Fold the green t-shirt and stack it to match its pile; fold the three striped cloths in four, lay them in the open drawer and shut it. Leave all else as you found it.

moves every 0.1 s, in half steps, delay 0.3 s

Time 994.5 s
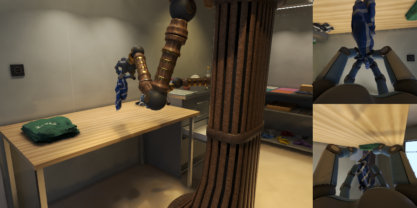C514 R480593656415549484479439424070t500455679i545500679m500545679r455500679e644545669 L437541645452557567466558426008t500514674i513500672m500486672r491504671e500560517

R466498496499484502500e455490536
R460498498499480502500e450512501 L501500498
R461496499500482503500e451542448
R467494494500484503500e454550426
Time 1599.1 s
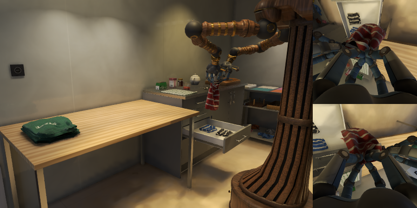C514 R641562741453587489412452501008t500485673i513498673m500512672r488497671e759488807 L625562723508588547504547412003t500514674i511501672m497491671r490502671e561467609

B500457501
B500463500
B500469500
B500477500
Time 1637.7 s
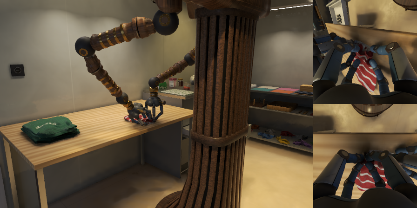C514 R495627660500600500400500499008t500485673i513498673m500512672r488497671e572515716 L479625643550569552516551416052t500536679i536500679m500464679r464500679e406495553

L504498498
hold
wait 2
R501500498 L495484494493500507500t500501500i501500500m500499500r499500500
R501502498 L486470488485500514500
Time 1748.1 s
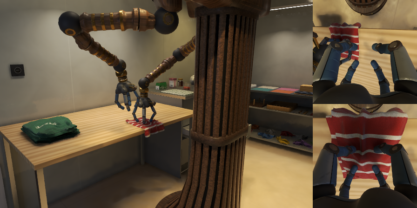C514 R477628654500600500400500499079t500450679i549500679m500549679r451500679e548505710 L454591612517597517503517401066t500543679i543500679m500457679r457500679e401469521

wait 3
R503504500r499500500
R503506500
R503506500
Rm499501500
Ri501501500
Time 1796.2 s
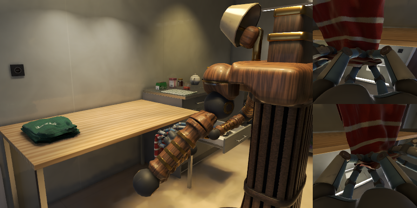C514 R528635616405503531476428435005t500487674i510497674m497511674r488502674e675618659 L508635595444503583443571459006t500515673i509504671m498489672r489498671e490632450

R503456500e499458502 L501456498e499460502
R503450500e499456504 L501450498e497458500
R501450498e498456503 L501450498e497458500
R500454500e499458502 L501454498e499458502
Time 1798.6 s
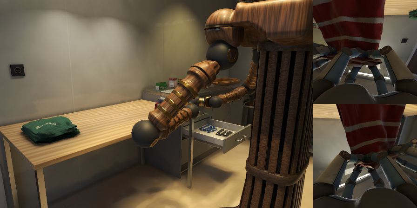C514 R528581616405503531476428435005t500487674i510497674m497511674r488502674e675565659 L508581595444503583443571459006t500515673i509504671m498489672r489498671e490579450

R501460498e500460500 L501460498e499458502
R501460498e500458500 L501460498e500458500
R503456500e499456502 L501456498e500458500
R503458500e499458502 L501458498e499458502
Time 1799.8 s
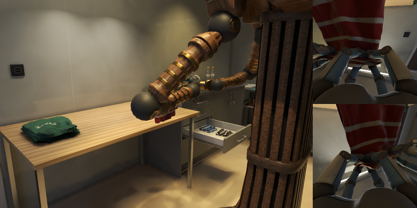C514 R528553616405503531476428435005t500487674i510497674m497511674r488502674e675537659 L508554595444503583443571459006t500515673i509504671m498489672r489498671e490551450

R501478498e500474500 L502478497e500472500
R503484500e499484502 L501484498e499484502
hold
hold
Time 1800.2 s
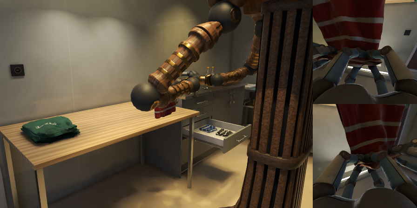C514 R528546616405503531476428434005t500487674i510497674m497511674r488502674e675529658 L508546595444503583443571459006t500515673i509504671m498489672r489498671e490542450

hold
R502496497
hold
R504502498495500494500 L501500498495500494500
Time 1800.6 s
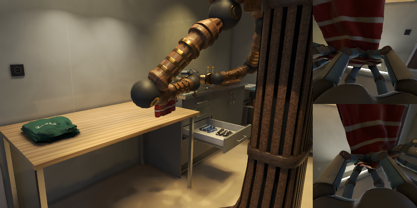C514 R528544616405503531476428435005t500487674i510497674m497511674r488502674e675527658 L508544595444503583443571459006t500515673i509504671m498489672r489498671e490540450

R504506501488500486500 L501506498488500486500
R504508501483500483500 L504508498484500484500
R504508501483500483500 L506508499483500483500
R506510502483500483500 L506508499483500483500
R506510502483500483500 L503508500483500483500
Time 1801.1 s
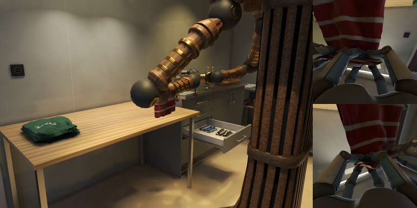C514 R529545616405509531473427438005t500487674i510497674m497511674r488502674e674525660 L508545595445510583447572456006t500515673i509504671m498489672r489498671e490540450

R506508499484500481500 L503508500483500483500
R506508499484500481500 L504508498483500483500
R506508499483500483500 L502510497483500483500
R504508501483500483500e484460523 L503510500483500483500
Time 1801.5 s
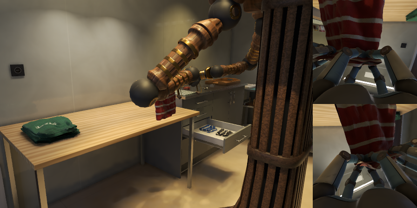C514 R529548616407524529464423447005t500487674i510497674m497511674r488502674e673520663 L509548595447526581455572447006t500515673i509504671m498489672r489498671e489540453

R504510501483500483500e481456523 L503508500483500483500
R505510503484500484500 L503508500483500483500
R506510502486500482500 L503508500483500483500
R506510502484500481500 L503510500483500483500
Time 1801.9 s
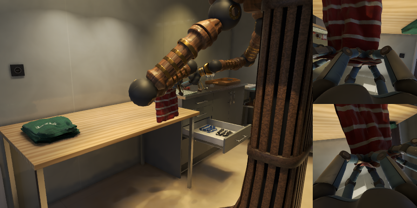C514 R530552616412542524452423458005t500487674i510497674m497511674r488502674e670513667 L510552595452545575466569437006t500515673i509504671m498489672r489498671e487540457

R503510502483500483500 L501510498483500483500
R503510502483500483500 L501508498484500484500
R506508502483498483500 L503508500484500484500
R508506499481498482500 L505508496483500483500
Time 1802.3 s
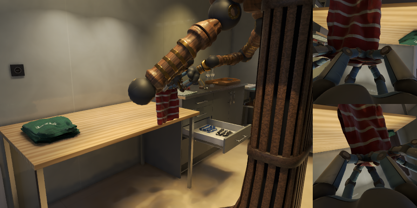C514 R531555616419556518442425468005t500487674i510497674m497511674r488502674e666505671 L510555596460561568475564428006t500515673i509504671m498489672r489498671e486540463

R508506499482500480500e477440518 L506506495481498482500
R508506499484500481500 L505506496481498482500
R507506497484500481500 L503508495483500483500
R507506497481500482500 L505508496484500481500
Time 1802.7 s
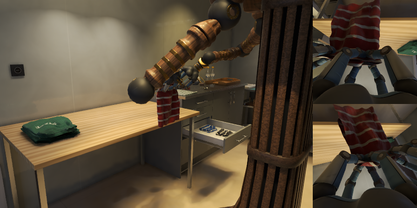C514 R532557617426566510433429476005t500487674i510497674m497511674r488502674e664495675 L511557596467572561482559421006t500515673i509504671m498489672r489498671e485540468

R508508499481500482500 L505506496484500481500e491492530
R508508499483500483500 L505506496481500482500
R508508499484498481500e475446507 L505508496481500482500
R508506499482498480500e474444506 L505508496483500483500
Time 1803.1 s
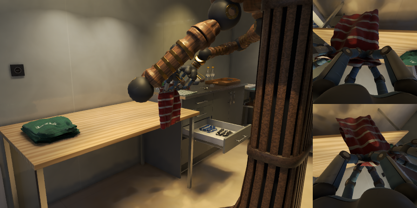C514 R534560615438578499423438487005t500487674i510497674m497511674r488502674e659484677 L513560595480585549490548413006t500515673i509504671m498489672r489498671e484540474

R506508499481500482500 L503508495483498483500e484482526
R506508499483500483500 L503508495483498483500e471464524
R507508500483500483500 L504508498483500483500e475466521
R508508499481500482500 L505508496481500482500e478468521
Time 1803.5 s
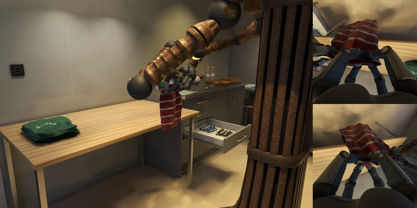C514 R536562615449585488414448494005t500487675i510497674m497511674r488502674e655474679 L515562594493593537496536407006t500515673i509504671m498489672r489498671e483539481

R508510499482500480500 L505508496481500482500r528502479e473462520
R507508500484500481500 L502508497483500483500e479470519
R504506501488500489500 L502506497489500487500m502530477e492488511
R503502500
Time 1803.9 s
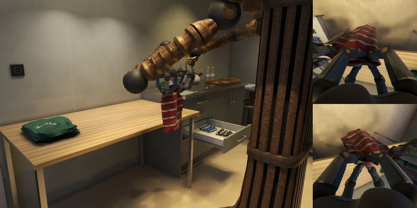C514 R538564614461589476408460501005t500487675i510496674m497511674r488502674e651468679 L517564593506597523500523403006t500515673i509504671m498489672r489498671e478532486

L500500497
hold
hold
hold
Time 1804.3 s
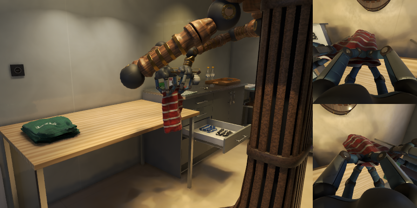C514 R538565614469590468405469505005t500487675i510496674m497511674r488502674e649468679 L518565593515598515502515401006t500515673i509504671m498489672r489498671e475528488

hold
hold
hold
hold
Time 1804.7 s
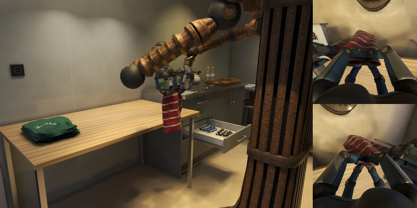C514 R539565613469590468405469504005t500487675i510496674m497511674r488502674e649468679 L518565592515598515502515401006t500515673i509504671m498489672r489498671e475528488

hold
hold
hold
hold
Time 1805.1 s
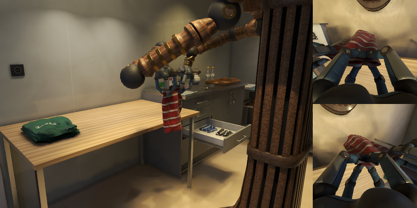C514 R538565613469590468405469504005t500487675i510496674m497511674r488502674e649468679 L518565592515598515502515401006t500515673i509504671m498489672r489498671e475528488

hold
L495500494498498503500e490484503
R501500498 L491500489495498507500e481470506
Rr533498474 L489500487494500508500e478464507
L486500488493500507500e480464508
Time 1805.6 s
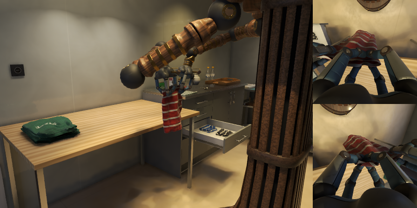C514 R538565613469590468405469504005t500487675i510496674m497511674r488502674e649468679 L518565592515598515502515401006t500515673i509504671m498489672r489498671e475528488

Li472496478e487476505
hold
hold
L495500494
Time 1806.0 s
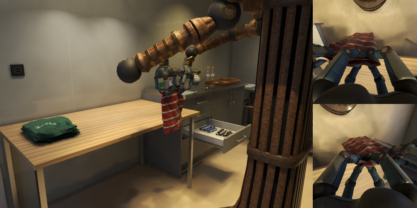C514 R538565613469589468405469504005t500487674i510497674m498512674r489502674e648468679 L516565591510599511501511401006t500514673i510504672m499488673r489498671e471521490

hold
B500498500
B501493500
B502485500
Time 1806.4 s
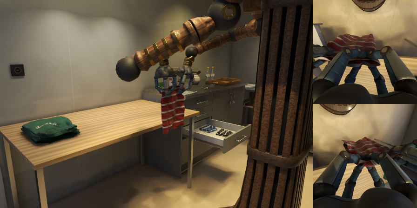C514 R538565613469589468405469504005t500487674i510497674m498512674r489502674e648468679 L516565591510599510501510401006t500514673i510503672m499488673r490498671e470520490

B503477500
B504469500
B504461500
B505455500
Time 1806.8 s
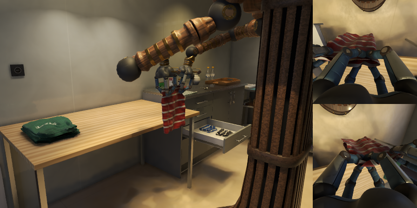C514 R539565614469590468405469504005t500487674i510497674m498512674r489502674e650468682 L518565592511599510501510401006t500514673i510503672m499488673r490498671e472520492

B506450500
B506445500
B507442500
B507440500
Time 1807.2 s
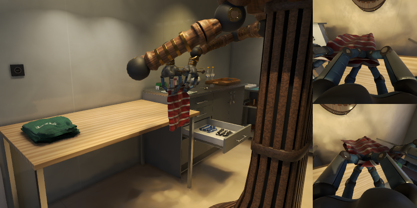C514 R550565628469590468405469504005t500487674i510497674m498512674r489502674e660468695 L528565606511599510501510401006t500514673i510503672m499488673r490498671e482520506

B507438500
B507437500
B508438499
B507441499
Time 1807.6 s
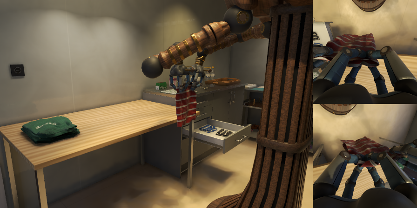C514 R566565649469589468405469504005t500487674i510497674m498512674r489502674e676468715 L544565627510599510501510401006t500514673i510503672m499488673r489498671e498520526

B507444500
B506448500
B505452500
B505458500
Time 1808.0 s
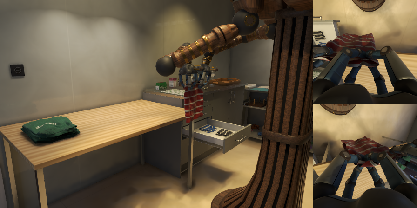C514 R583565672469589468405469505005t500487674i510497674m498512674r489502674e693468737 L562565649510599510501510400006t500514673i510503672m499488673r489498671e515520549

B504465500
B503473500
B502481500
B502489500
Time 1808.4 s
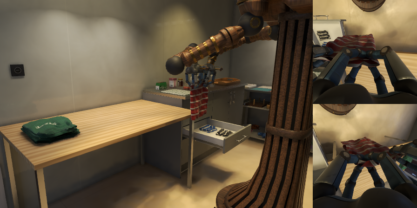C514 R597565689469589468405468505005t500487674i510497674m498512674r489502674e706468755 L575565667510599510501510400006t500514673i510503672m499488673r489498671e529520566

B501495500
B500495500
B500488500
B500479500
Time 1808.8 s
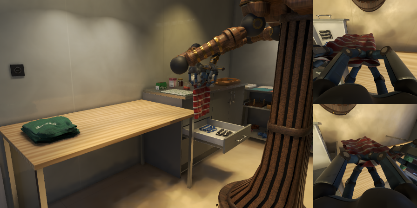C514 R602565696469589468405468505005t500487674i510497674m498512674r489502674e712468762 L580565674510599510501510400006t500514673i510503672m499488673r489498671e534520573

B501471500
B501463500
B501457499
Lm501531476 B501452499
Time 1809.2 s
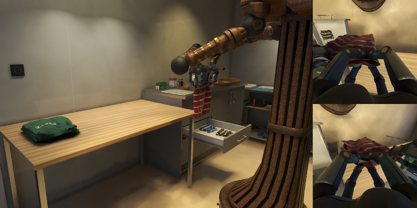C514 R604565698469590468405469504005t500487674i510497674m498512674r489502674e716468766 L583565676511599511501510401006t500514673i510503672m499488673r489498671e538520577

B502448500
B502444500
Lr529502478 B501441500
B501439499
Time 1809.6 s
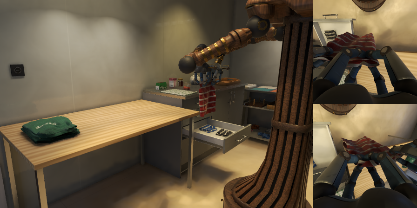C514 R618565714469589468405469505005t500487674i510497674m498512674r489502674e729468779 L597565691510599510501510401006t500514673i510503672m499488673r489498671e550520591

B501438499
B502438499
B502439500
B502441500
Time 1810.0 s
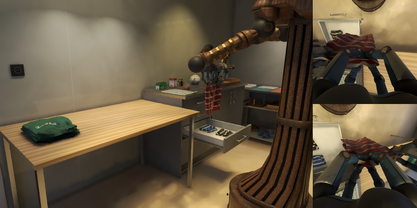C514 R634565730469590468405469505005t500487674i510497674m498512674r489502674e747468799 L612565708511599510501510401006t500514673i510503672m499488673r489497671e568520610

B501444499
B501448499
B501453500
B501459500
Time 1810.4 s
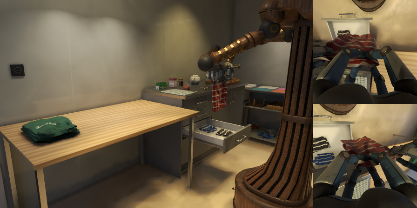C514 R655565753469589468405469505005t500487674i510497674m498512674r489502674e766468819 L634565731510599510501510400006t500514673i510503672m499488673r489497671e587520630

B501465499
B501472499
B500480500
B500488500
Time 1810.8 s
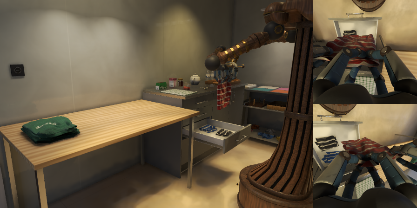C514 R670565769468589468405468505005t500487674i510497674m498512674r489502674e780468834 L649565747510599510501510400006t500514673i510503672m499488673r490497671e602520646

hold
hold
hold
hold
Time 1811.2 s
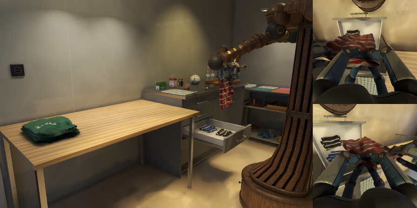C514 R677565776468589468405468505005t500487674i510497674m498512674r489502674e787468841 L655565754510599510501510400006t500514673i510503672m499488673r490497671e608520653

hold
hold
R503498500500500500500 L503498500500500500500
hold
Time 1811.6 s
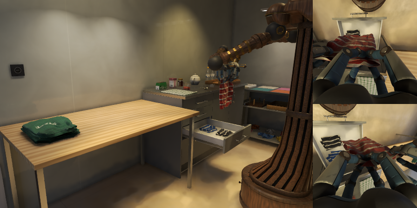C514 R676565775469590468405469505005t500487674i510497674m498512674r489502674e787468841 L655565753511599510501510401006t500514673i510503672m499488673r490497671e608520653

hold
hold
hold
hold
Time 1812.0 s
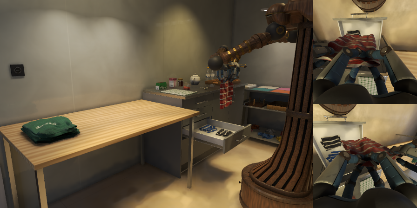C514 R677565775469589468405469505005t500487674i510497674m498512674r489502674e787468841 L656565754511599510500510400006t500514673i510504672m499488673r490498671e608520654

hold
hold
hold
hold
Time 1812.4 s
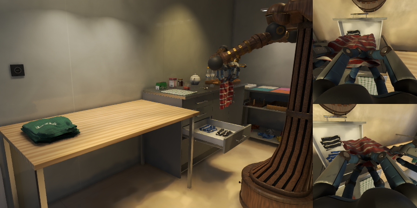C514 R677565775469589468405469505005t500487674i510497674m498512674r489502674e787468841 L655565754511599510500510400006t500514673i510504672m499488673r490498671e608520654

hold
R497506498 L493498495
R489512495 L489496495498498503500
R485512494 L486496495
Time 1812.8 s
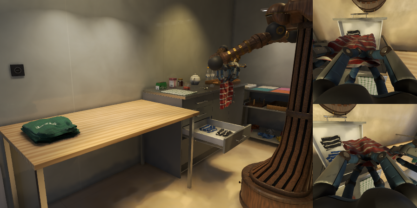C514 R677565775469589468405469505005t500487674i510497674m498512674r489502674e787468841 L655565754511599510500510400006t500514673i510504672m499488673r490498671e608520654

R485512494 L486496495
R484512491502498501500 L489494495499500504500
R485512490 L491494496
R486512492 L491494496499498502500e490480503
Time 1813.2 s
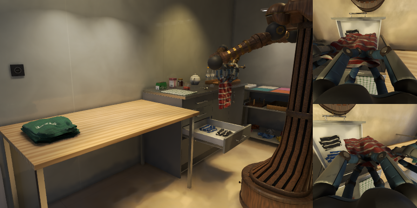C514 R674567774469589468405469505005t500487674i510496674m498511674r489502674e784470841 L653564753510599509501509400006t500514673i510504672m499488673r489498671e608519654

R487510494501500498500 L491494496499498502500e486472502
R492506494 L495494497499500502500e490480503
R498502496502500501500
L501498498
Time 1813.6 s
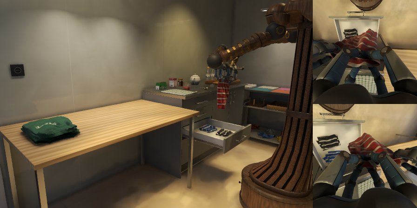C514 R670570773469590468405469504005t500487674i510496674m498511674r489502674e780473841 L650563753507599508502508400006t500514673i510504672m499488673r489498671e606517653

hold
hold
hold
hold
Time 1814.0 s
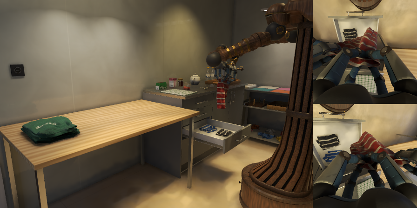C514 R669571772469590469405469504005t500487674i510496674m498511674r489502674e778473840 L650563753507599507501507400006t500514673i510504672m499488673r489498671e605514654

hold
R502498497
hold
hold
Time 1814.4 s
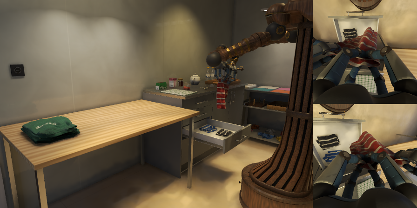C514 R669571772469590469405469504005t500487674i510496674m498511674r489502674e778473840 L650563753507599507501507400006t500514673i510504672m499488673r489498671e605514654

hold
hold
R501504498 L501502498
R501512498e493510500 L501510498e500512503
R501520498e493520500 L501520498e500524503
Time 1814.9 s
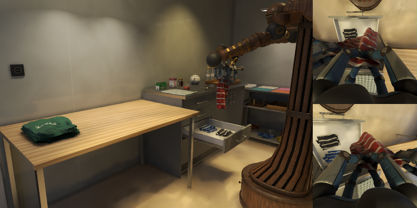C514 R669571772469590469405469504005t500487674i510496674m498511674r489502674e778473840 L650563753507599507501507400006t500514673i510504672m499488673r489498671e605514654

R501528498e496532499 L501530498e500532503
R501536498e497540500 L501538498e500536503
R501546498e496548499 L501544498e502542501
R501546498e496550499 L501544498e503544500
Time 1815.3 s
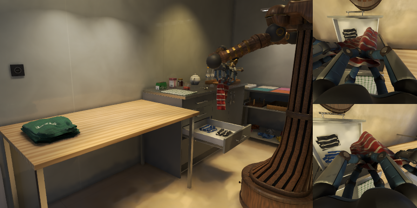C514 R669574772469590469405469504005t500487674i510496674m498511674r489502674e778475840 L650566753507599507501507400006t500514673i510504672m499488673r489498671e605517654

R501540498e497544500 L501540498e502540501
R501536498e497540500 L502536497e499538502
R502536497e497542500 L502536497e499540502
R502538497e497544500 L501538498e500540503
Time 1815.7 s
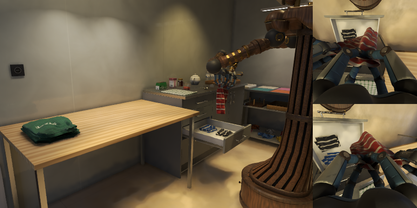C514 R669585772469590469405469504005t500487674i510496674m498511674r489502674e777485840 L650577753507599507501507400006t500514673i510504672m499488673r489498671e605526653

R503540500e497544500 L501540498e500540503
R503542500e497544500 L501540498e500542503
R501542498e496546499 L501540498e500542503
R501538498e496542499 L501538498e500540503
